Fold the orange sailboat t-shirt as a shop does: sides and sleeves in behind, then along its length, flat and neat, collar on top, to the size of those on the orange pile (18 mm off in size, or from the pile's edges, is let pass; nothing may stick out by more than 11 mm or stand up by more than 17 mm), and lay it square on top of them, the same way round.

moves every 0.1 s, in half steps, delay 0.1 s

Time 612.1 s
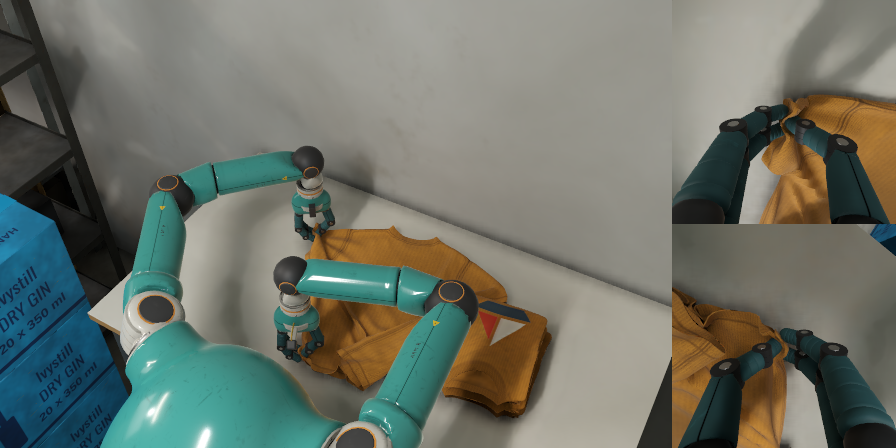C544 R466823488497600500400497505000t500490645i512503647m488501646e538762464 L471823574499600509600500510000t500509645i512497646m488496646e401765544

R500460500500510503500e505472493 L508460506507508500500
R502460501499510504500 L510460507508510499500
R504460501499510504500 L514458505510510497500
R507460497500510503500 L518458503510512497500
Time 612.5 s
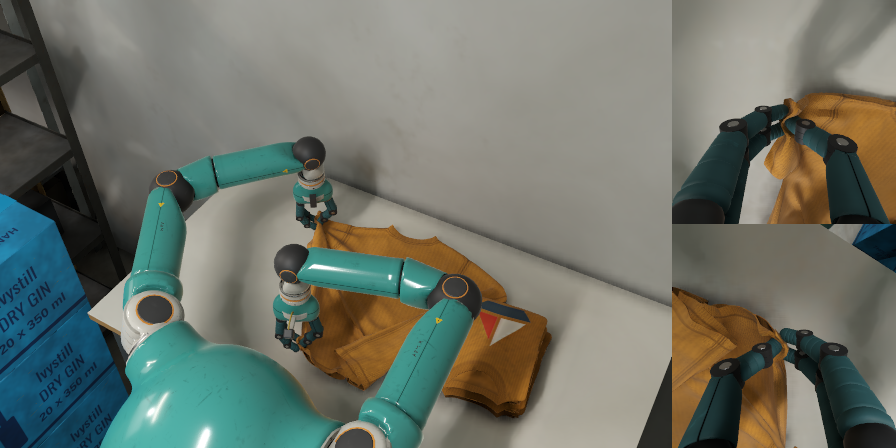C544 R466814488495600500401495512000t500490645i512503647m488501646e539757462 L473815575500599515600499503000t500509645i512497646m488496646e402761544

R508458496500510503500 L522458501510512497500
R510456497500510503500 L526458498510512497500
R511456498500510503500 L530456496510512497500
R511456498500510503500 L530458496510512497500
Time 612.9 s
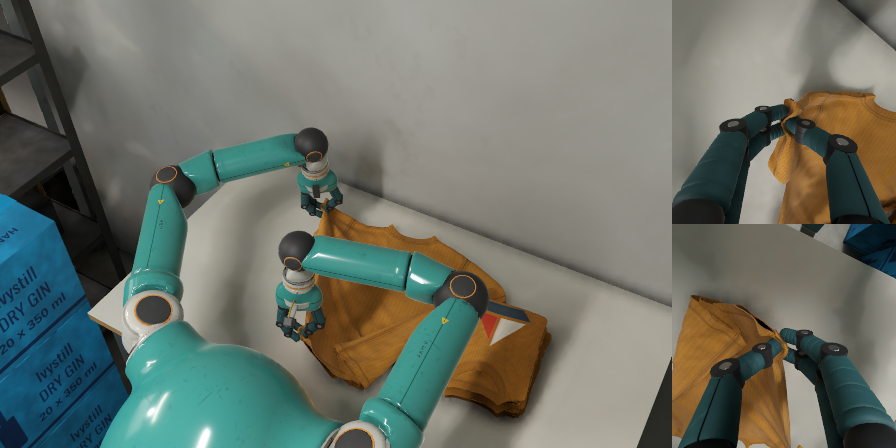C544 R468805487492600501402492519000t500490645i512503647m488501646e542752459 L478805576505597522600497494000t500509645i512497646m488496646e404758543

R512458496500512503500 L530458496510512497500
R512460496500510503500 L528458495510510497500
R512460496500510503500 L528458495508510496500
R511460495500508503500e509474484 L528460495507510497500
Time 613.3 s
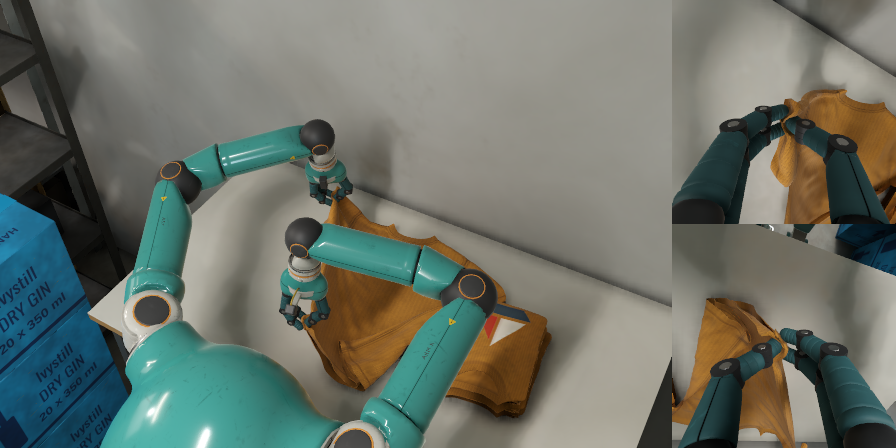C544 R470796487490599502404490527000t500490645i512503647m488501646e544748456 L485796575509595528599495485000t500509645i512497646m488496646e408755543

R512462496500508503500 L528460495505510496500
R513462495500506503500 L529460494503508495500
R516462494500506503500 L530462492503508495500
R517464493500506503500 L530462492503508495500
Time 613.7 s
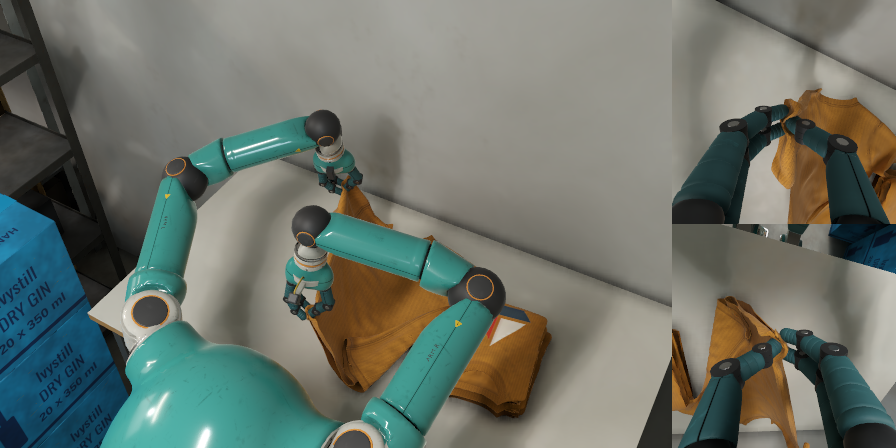C544 R473788486488599503406488532000t500490645i512503647m488501646e546744454 L490788574513594531598493479000t500509645i512497646m488496646e411752542

R517464493500506503500 L531462490505508493500
R519464491500506503500 L534462490505508493500
R520464492500508503500 L534462490505508496500
R520464492502508501500 L534464487505508496500
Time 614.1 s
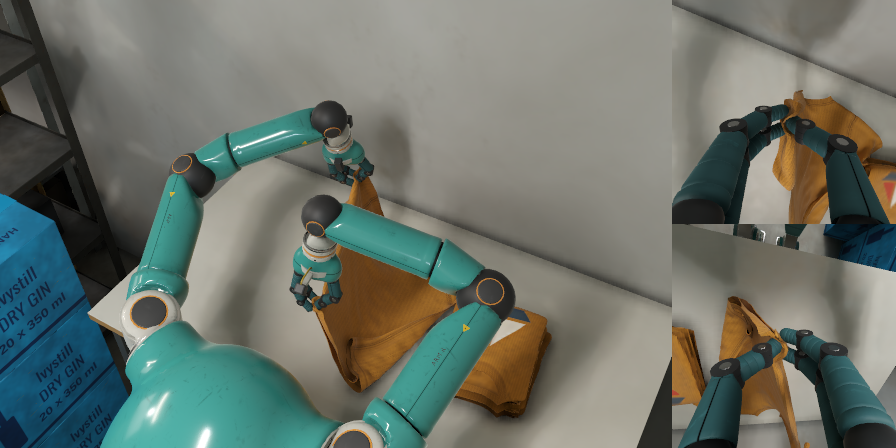C544 R477780484486599505408486536000t500490645i512503647m488501646e549741450 L497780572519593532596489473000t500509645i512497646m488496646e416749541

R520464492502506501500 L534462487503508495500
R520464489500506503500 L533462489503508495500
R520464489500506503500 L534462487503508495500
R520464489500506503500 L534462487503506495500
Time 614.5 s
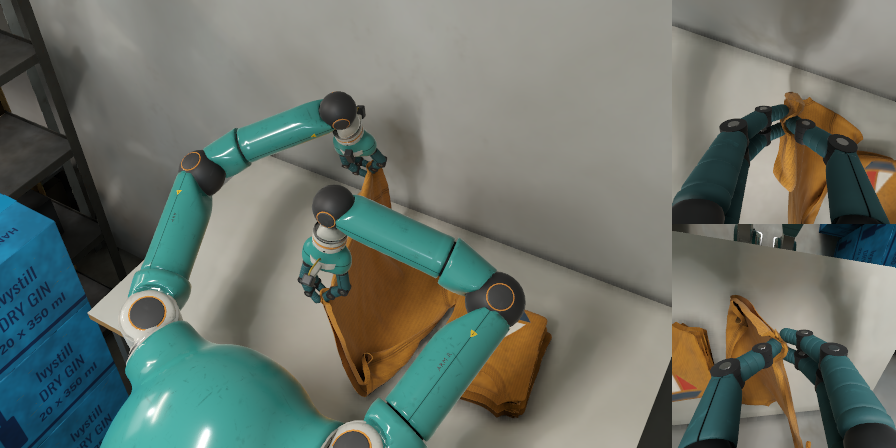C544 R481772483485599506410484540000t500490645i512503647m488501646e552738445 L505771569524591534593488467000t500509645i512497646m488496646e422746539

R521466491e510482475 L534462487503506495500
R523466489500504500500 L534464487502504494500e526478484
R523464489502504501500 L535462485501504496500
R523464489500504503500 L534460483501504496500
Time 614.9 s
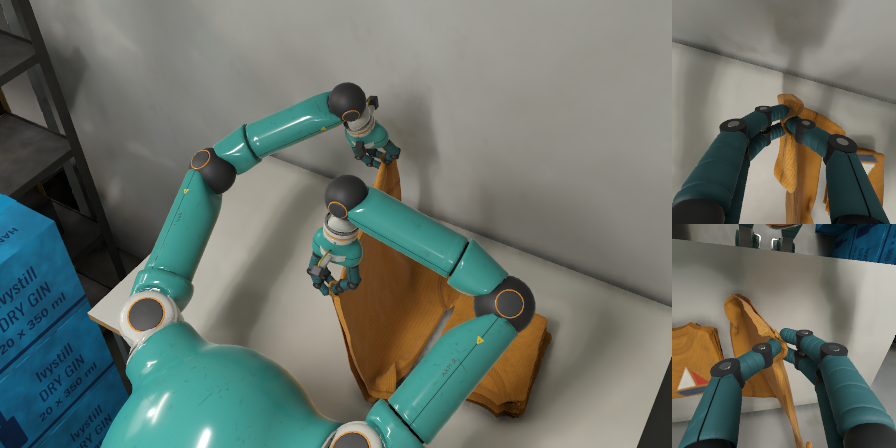C544 R486764480484598507412482544000t500490645i512503647m488501646e554735440 L512763566529589534591485463000t500509645i512497646m488496646e428742535

R524466487 L535466481501504496500
R525466486500502500500 L536466484501504496500
R523470489502504501500 L532466486501504496500
R520472489 L528470485501502496500
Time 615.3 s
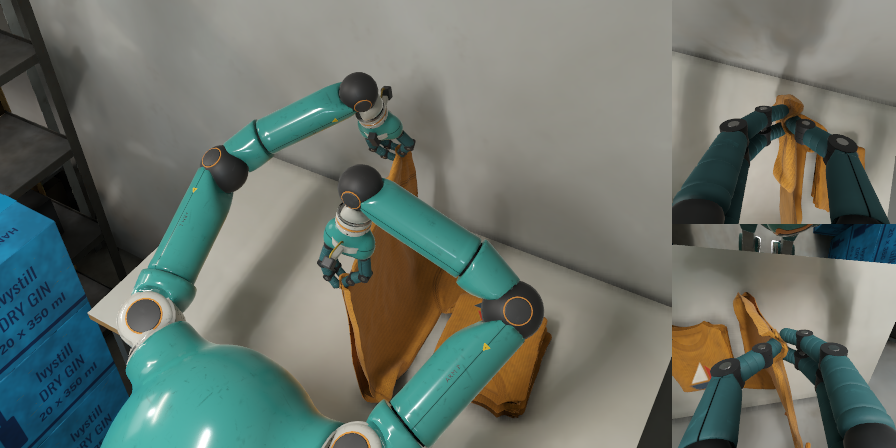C544 R491757478483598508413481545000t500490645i512503647m488501646e557733436 L520755562533588533590482460000t500509645i512497646m488496646e435737531

R517476490 L524474487501502496500
R516482492500502500500 L521480491
R512486494 L516484492
R508490496 L512488494501502498500
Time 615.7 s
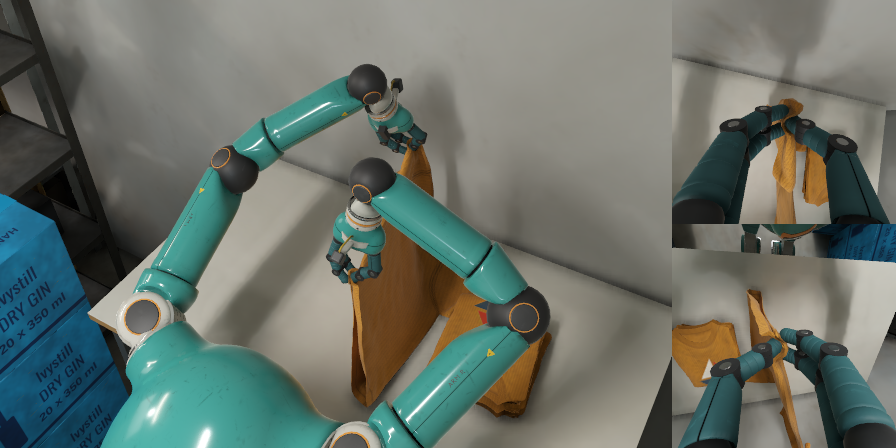C544 R495752475482598509414480547000t500490645i512503647m488501646e558731432 L525749559535588533589480458000t500509645i512497646m488496646e440734527

R504494498
hold
L500500500
hold
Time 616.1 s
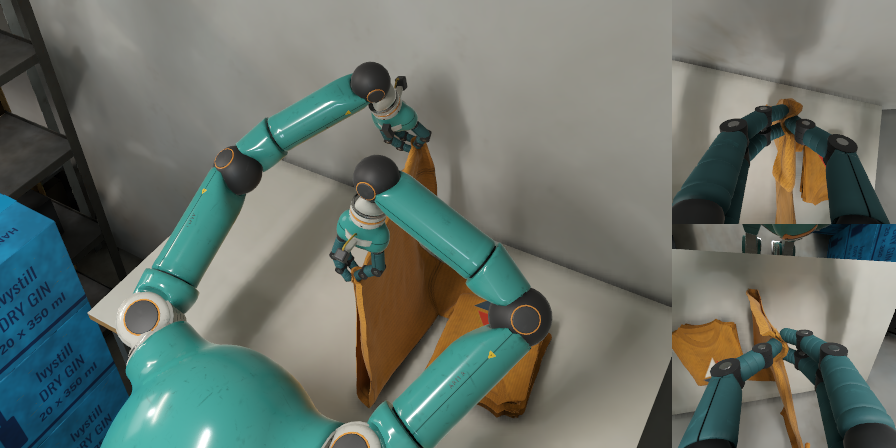C544 R496750475482598509414480547000t500490645i512503647m488501646e558731432 L527748559536587533588479457000t500509645i512497646m488496646e442733525

R500500500502500501500
hold
hold
hold
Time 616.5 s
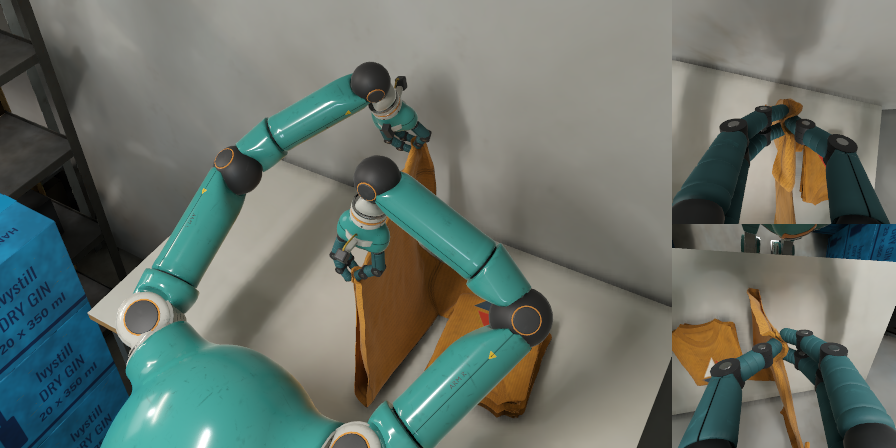C544 R496750475481598510414479547000t500490645i512503647m488501646e558731432 L527748558536587533588479457000t500509645i512497646m488496646e442733525

hold
hold
hold
hold
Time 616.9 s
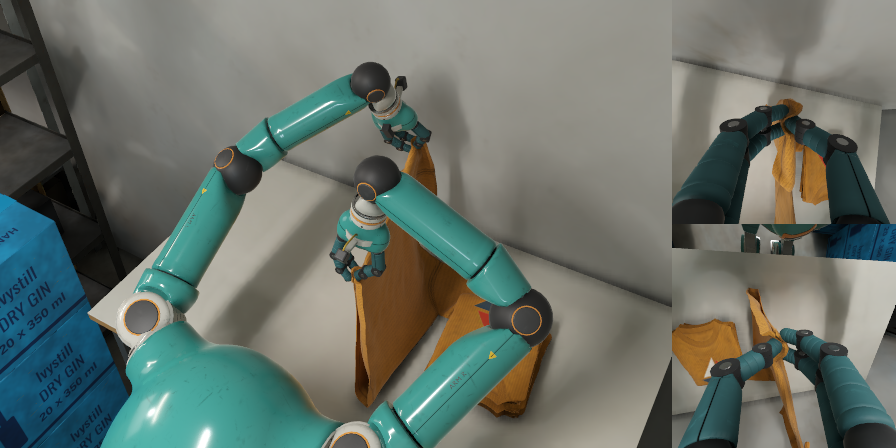C544 R496750475481598510414479547000t500490645i512503647m488501646e558731432 L527748558536587533588479457000t500509645i512497646m488496646e442733525

hold
hold
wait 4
R494504501 L496504502
R489508505 L492508504
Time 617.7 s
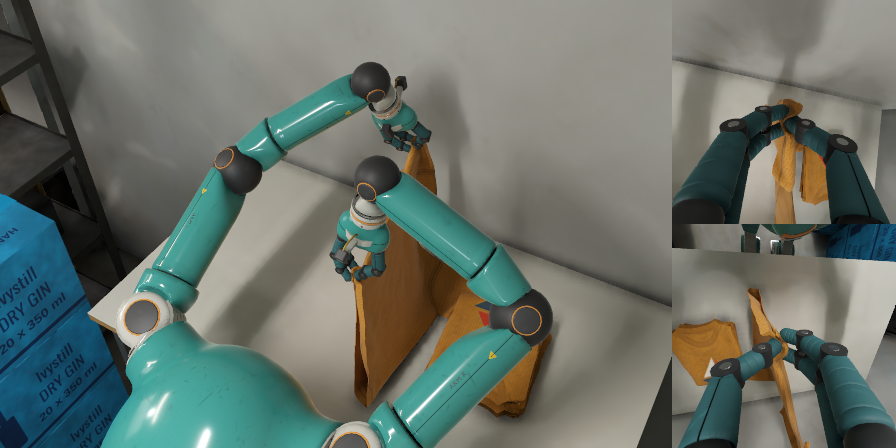C544 R496750475481598510414479547000t500490645i512503647m488501646e558731432 L527748558536587533588479457000t500509645i512497646m488496646e441734526

R484514508 L485510507499498502500
R479516509 L480512511
R475520512 L476518513502498501500
R471524514500502500500 L474520513502498501500
